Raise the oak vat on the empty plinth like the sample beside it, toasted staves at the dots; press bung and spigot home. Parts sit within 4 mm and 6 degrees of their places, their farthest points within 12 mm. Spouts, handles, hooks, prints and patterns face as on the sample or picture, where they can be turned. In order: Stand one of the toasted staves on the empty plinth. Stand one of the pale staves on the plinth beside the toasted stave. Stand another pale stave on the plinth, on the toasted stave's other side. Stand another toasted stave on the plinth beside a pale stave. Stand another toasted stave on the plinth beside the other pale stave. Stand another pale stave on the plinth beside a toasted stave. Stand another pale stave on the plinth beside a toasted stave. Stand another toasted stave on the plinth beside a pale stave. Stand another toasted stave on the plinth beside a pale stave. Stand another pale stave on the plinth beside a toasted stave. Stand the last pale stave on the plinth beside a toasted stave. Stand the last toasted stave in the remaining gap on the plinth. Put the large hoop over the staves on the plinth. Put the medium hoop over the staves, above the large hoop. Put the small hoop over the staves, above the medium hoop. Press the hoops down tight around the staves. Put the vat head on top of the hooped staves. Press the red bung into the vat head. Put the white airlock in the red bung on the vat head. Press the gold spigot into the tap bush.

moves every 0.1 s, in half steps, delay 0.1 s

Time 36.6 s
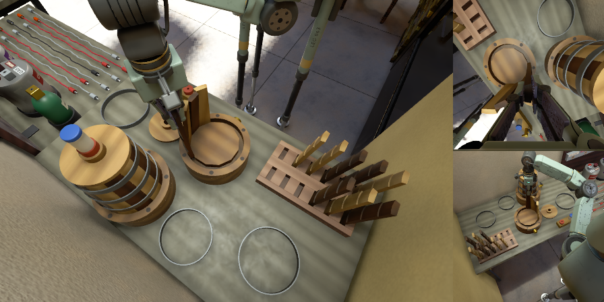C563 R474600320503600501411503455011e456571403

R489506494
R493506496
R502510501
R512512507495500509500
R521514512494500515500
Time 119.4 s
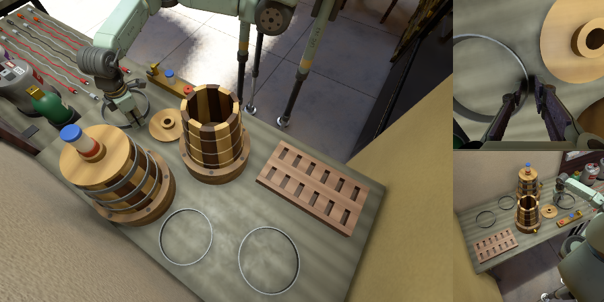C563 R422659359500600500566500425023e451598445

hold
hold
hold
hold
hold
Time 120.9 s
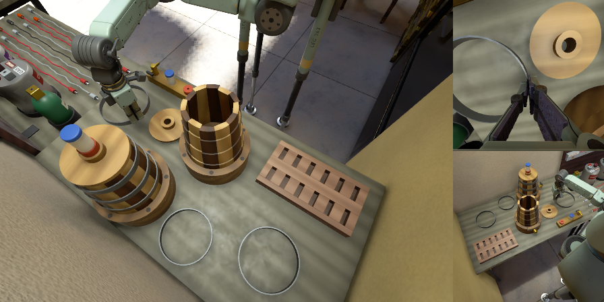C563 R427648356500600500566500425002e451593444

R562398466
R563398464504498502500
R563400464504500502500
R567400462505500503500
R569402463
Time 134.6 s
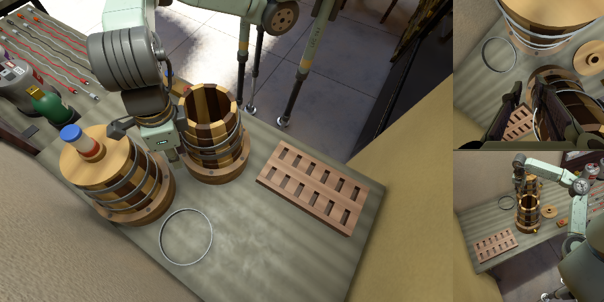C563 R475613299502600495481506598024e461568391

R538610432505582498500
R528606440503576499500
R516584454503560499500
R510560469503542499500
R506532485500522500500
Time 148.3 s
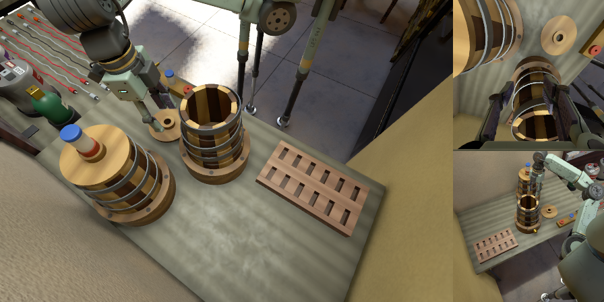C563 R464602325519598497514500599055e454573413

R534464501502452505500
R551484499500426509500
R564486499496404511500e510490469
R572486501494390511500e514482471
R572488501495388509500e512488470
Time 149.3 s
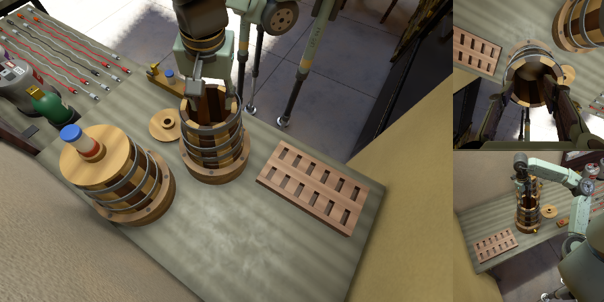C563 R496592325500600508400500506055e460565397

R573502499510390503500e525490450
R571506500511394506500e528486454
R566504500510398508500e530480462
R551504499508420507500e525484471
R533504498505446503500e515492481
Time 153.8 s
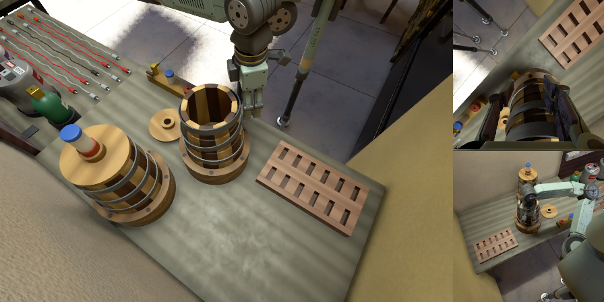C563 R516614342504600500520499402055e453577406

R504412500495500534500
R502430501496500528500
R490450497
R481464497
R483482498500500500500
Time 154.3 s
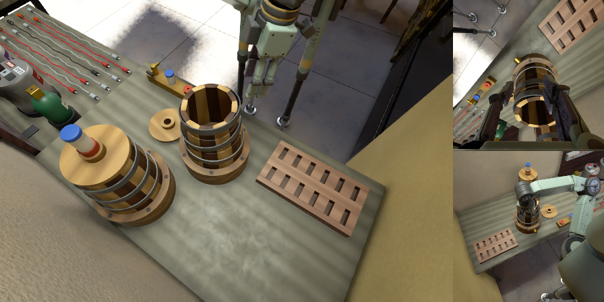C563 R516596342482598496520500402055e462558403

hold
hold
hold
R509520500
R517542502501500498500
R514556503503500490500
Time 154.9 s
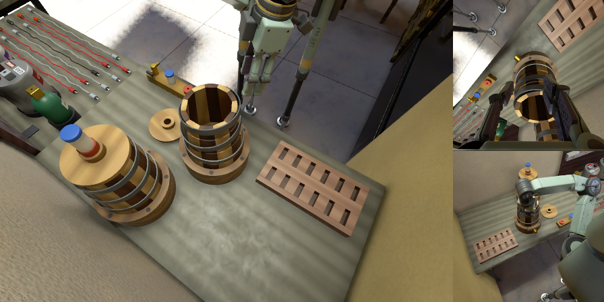C563 R515594342482598496520500402055e462558404

R502556501502500483500
R486544497502500485500e475540516
R476536494502500488500
R482558495504500480500
R493584496507500472500
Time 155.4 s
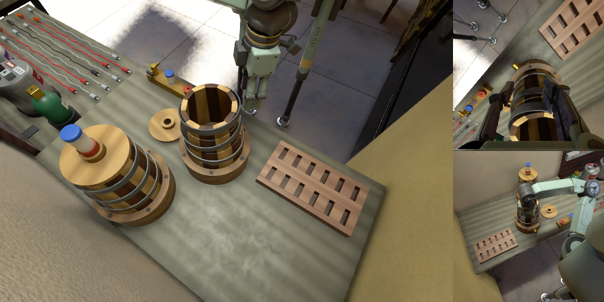C563 R514607342492600498520500402055e457567405

R498570499504500480500
hold
hold
hold
R503498511
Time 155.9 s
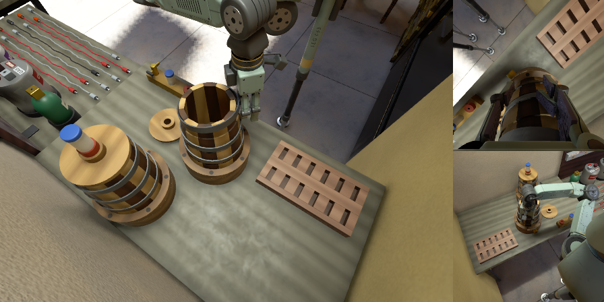C563 R514617340506600498521497402052e453579407

R513480514507502504500
R517452511504502514500
R511426504497502526500
R507414499494504531500
R506420497495506529500
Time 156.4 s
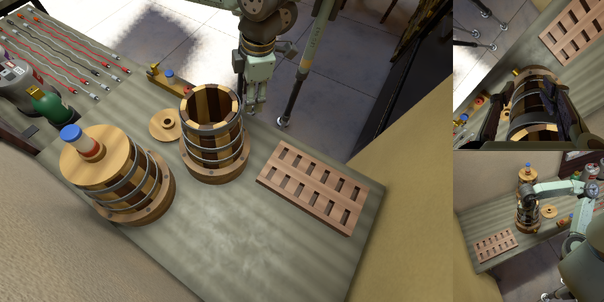C563 R516608342496600499520499402054e456569405

R502444483499520518500
R498468467500538504500
R492480443499564497500e525482459
R491484426500586496500e526496437
R492490416500596500500e533496427
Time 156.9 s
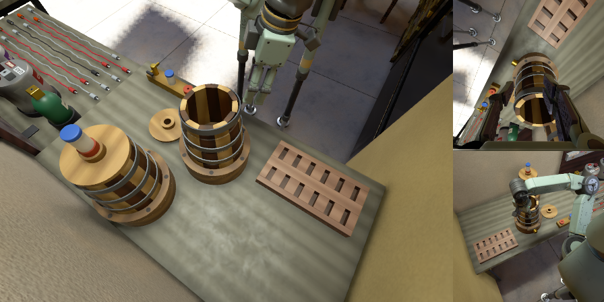C563 R516595337483598500500500400055e466555399

R490496419501594503500e534498430
R492500436502576505500e527508439
R494504453500554504500e519506458
R497504476501528503500
hold
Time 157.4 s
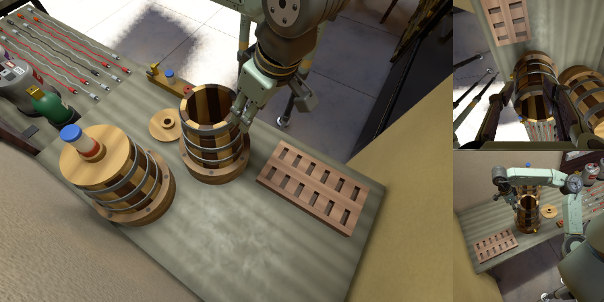C563 R514593317487598514427500431055e473555382

hold
hold
hold
hold
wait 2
R496510507
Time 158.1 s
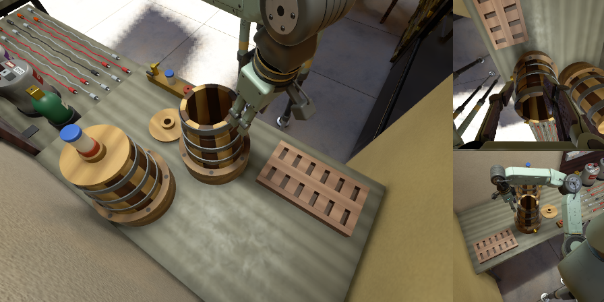C563 R514593316487598515425500434055e474555381

R491524511
R494554506
R500574500
R501558498500500500500
hold
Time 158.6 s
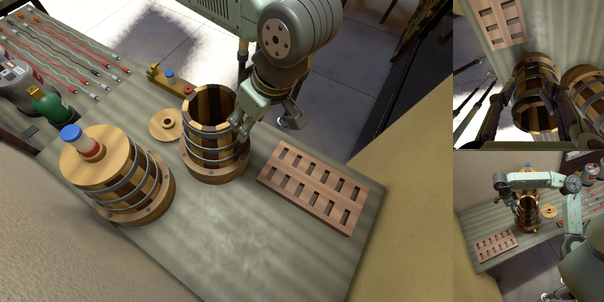C563 R514602317487598514425499433054e471558382

R497516505501502498500
hold
hold
hold
R507490495
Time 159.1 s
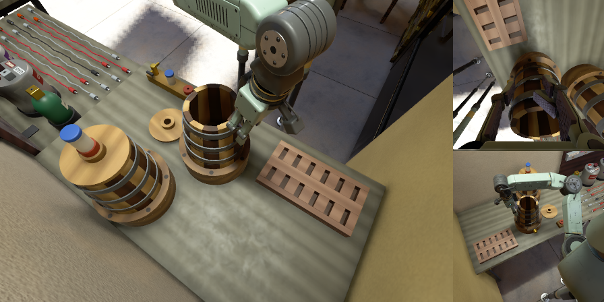C563 R513605317486598513425498434050e470559382

R514472487502502496500
R510456485499508497500
R499454490496518498500
R478464499495542497500
R457480508493564496500e482498533
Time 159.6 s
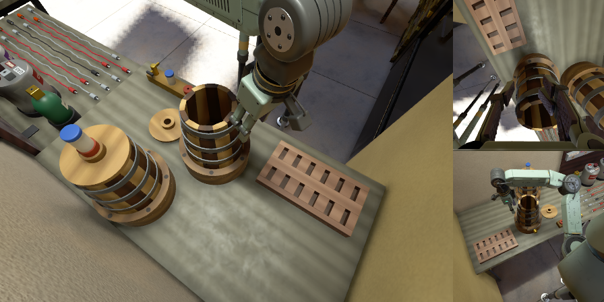C563 R515598315488598514421499439052e473557380

R438486514491588495500e468510546
R430488516490600497500e467506555
R422488516494610499500e469508556
R424490517496608500500e476502555
R422494516497610501500e476510548
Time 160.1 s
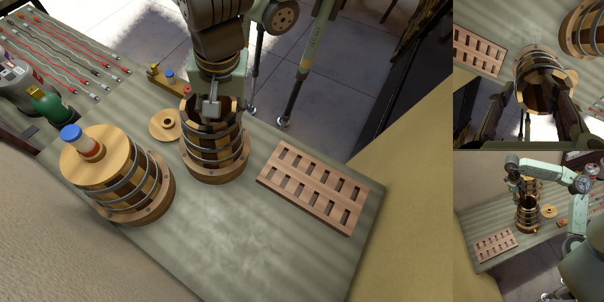C563 R497593319503599510403500523055e467557393

R425494516500608500500e482506545
R425498516504610497500e487502545
R424502517505610496500e484510541
R427504517504606493500e483512543
R435506514503594490500
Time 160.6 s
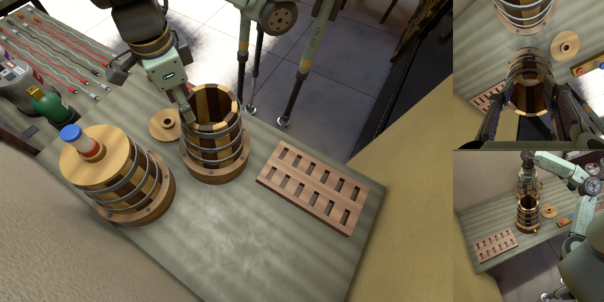C563 R477593323512599504465500594055e462559405

R449506510500576491500e491504536
R465504506499552493500e486520522
R482502504499526497500e487522507
R493500501500510500500
hold
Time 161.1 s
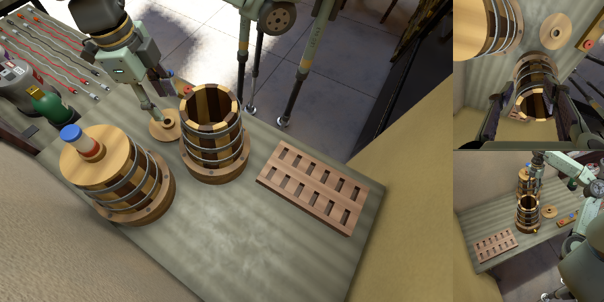C563 R467594325519598497515501599055e458563413

hold
R487534502
R477570504503498499500
R478606502
R488624500500498500500
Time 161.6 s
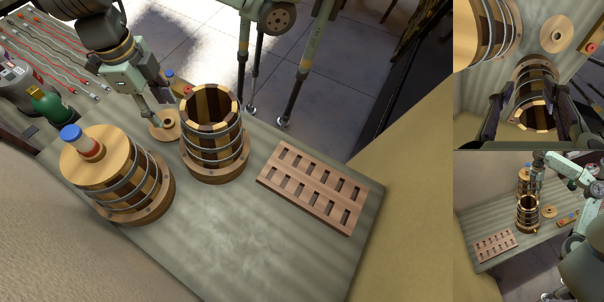C563 R464603325519598498515499599055e457566414

R497612501
R504590500
R508582498
R511582497
R505554498
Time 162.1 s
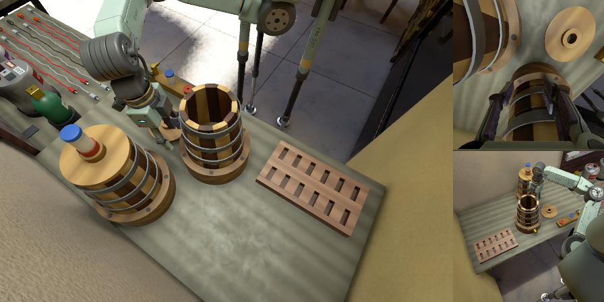C563 R464630325519598498515500599055e452578417

R508526498
hold
hold
R493502492
R485482494
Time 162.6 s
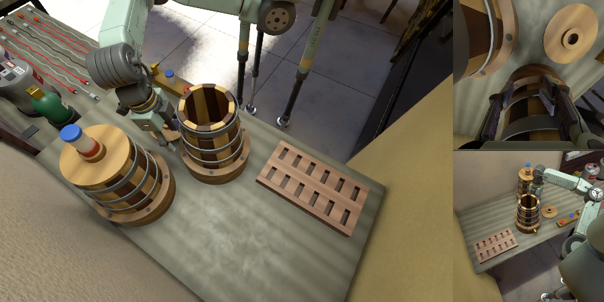C563 R465632326520598499514498599054e451580417

R486450497
R497416501
R504386500e516452493
R508376498
R509386496500498500500
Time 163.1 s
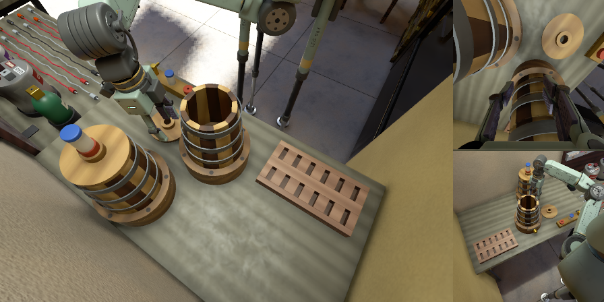C563 R463613326519598497515500599055e453573416

R513406493500492500500
R521438482501474503500
R533466470500452504500
R549482452500426504500
R561484440500406504500
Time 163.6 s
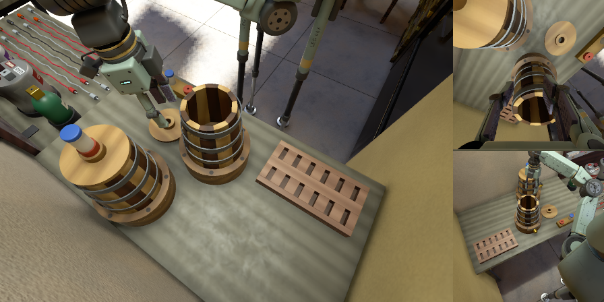C563 R469595321517599501490500599055e458564408

R565492436502400501500
R566498438501402498500
R551502453502422496500e538498427
R534502468502448496500e532486454
R518502485501472498500e519488478
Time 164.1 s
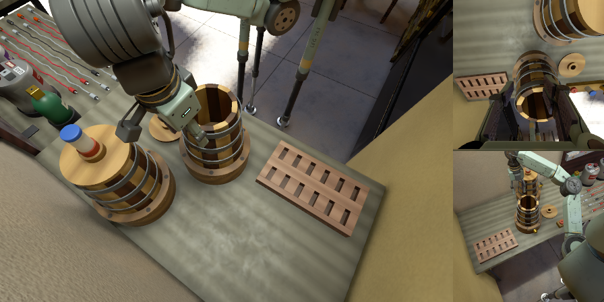C563 R484593306511598515421500561055e467565383

Re506494494
hold
hold
R492506502500510500500
R483514506500520500500
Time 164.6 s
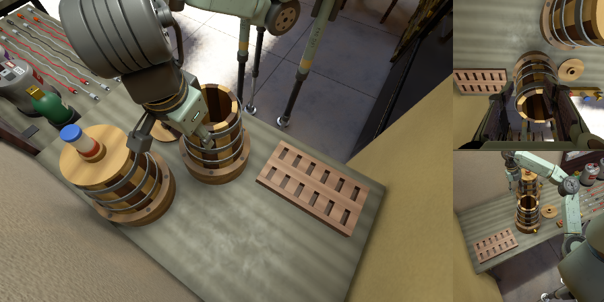C563 R486594305510598516417500556055e469564380

R479518509501526498500
R482520508501524498500
R491544504500514500500
R499564502
R502550501
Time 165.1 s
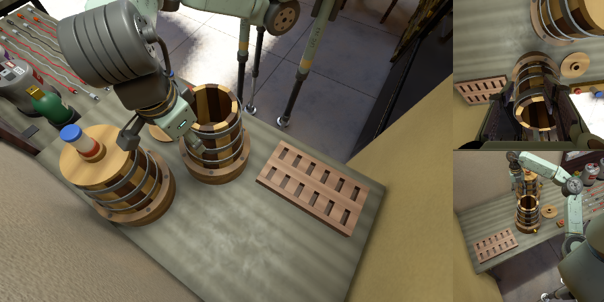C563 R482600307513598514428500569055e465566384

hold
hold
hold
R500502491
R496496486
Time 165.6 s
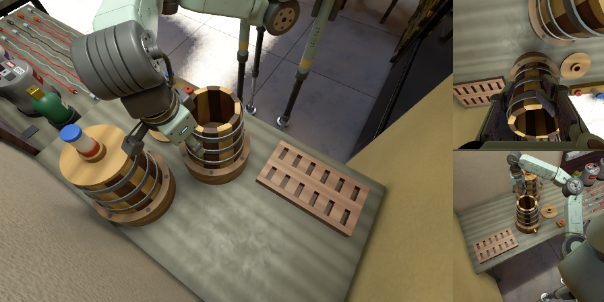C563 R481605307513598515427499569052e464568385

R493514484
R491540488
R490568490
R491584491
R496578495
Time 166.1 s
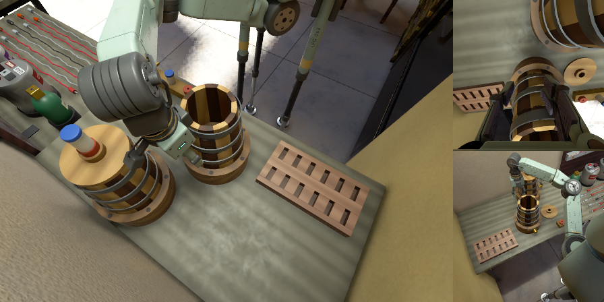C563 R479612304513598514428500569054e463572383

R501564503
R503566506
R504576509
R502554505
R505526503
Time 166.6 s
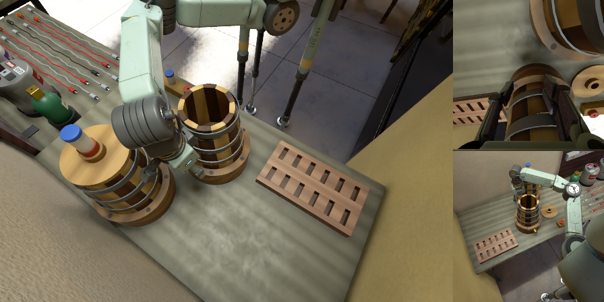C563 R479631305513598514428500569056e459580385

hold
hold
R507504488
R501484482
R500456484
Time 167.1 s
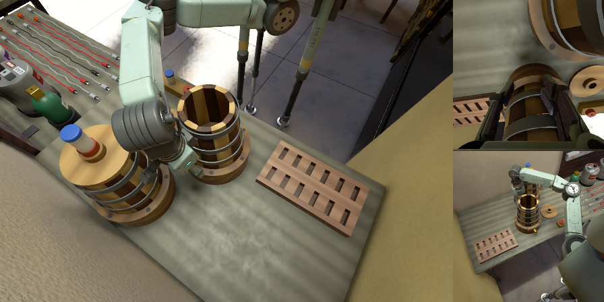C563 R479631305512598516427498568055e459581384

R498428495
R502398501
R504380502
R505380503
R509398505500496500500
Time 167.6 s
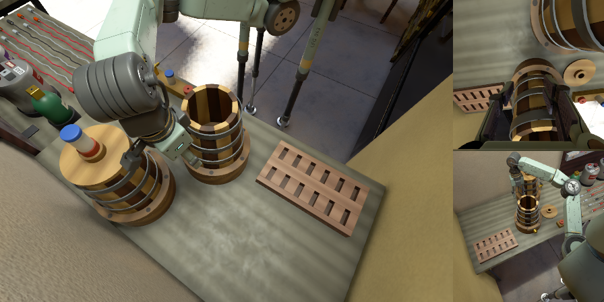C563 R479608304513598514428500569055e464571383

R518432505499482502500
R531464506499466502500
R553480507497444501500
R571484507497424501500
R584488510499412502500e520486481
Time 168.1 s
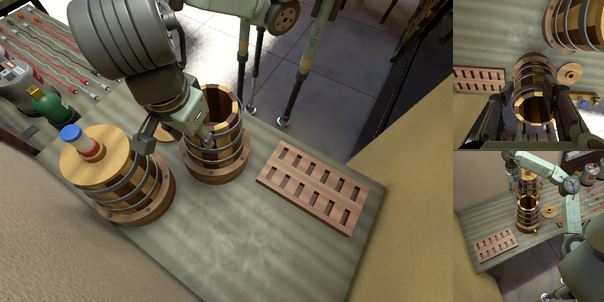C563 R487594305508599515410501543055e469564381

R583494511503412499500e524480481
R566498509505428498500e523482483
R545502505504448500500e518488485
R521504503503474499500e509494491
R508502502
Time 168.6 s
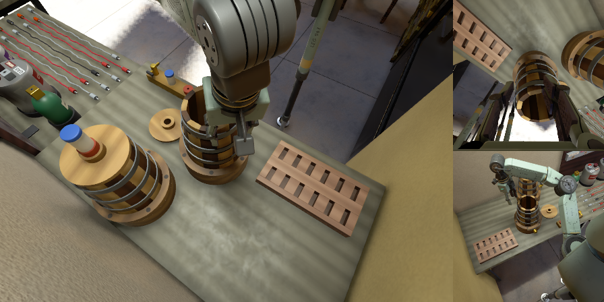C563 R504593307496598518402500481055e474560376

hold
hold
R489516487500514500500
R478532478500526500500
R477536487500526500500
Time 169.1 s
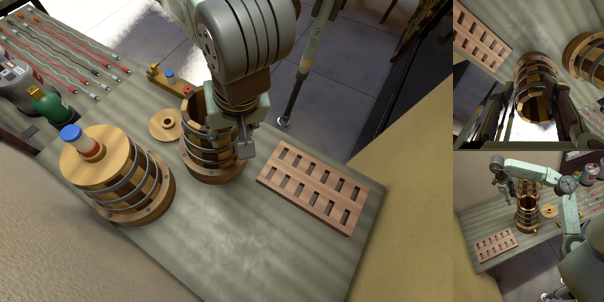C563 R503596306498598519401500487055e474560376

R485532506500518500500
R493538517
R495548518
R499536511
R498524508501502498500
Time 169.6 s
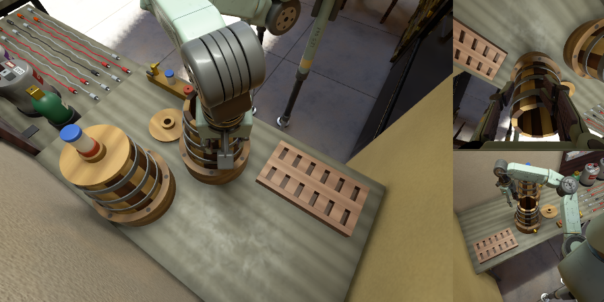C563 R501604307499598519400500497054e470564378

hold
hold
R510498494
R510482482
R505464478499506497500
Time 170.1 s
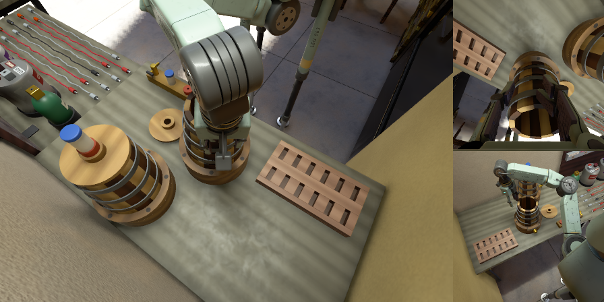C563 R500604306499598519400499497051e470564378

R494452483498512499500
R482460499496530500500
R468474517493550501500
R452484533493572501500
R442484543495590502500
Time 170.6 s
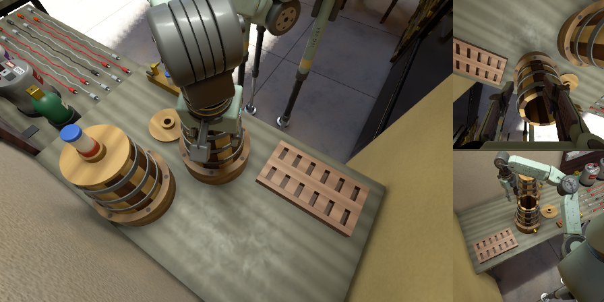C563 R496595306504599516403500524055e472560379

R435488547496600503500e462498577
R432490549497606501500e465500579
R432496549500606500500e465512576
R431496551502606496500e473508579
R437500548503600495500e475510573
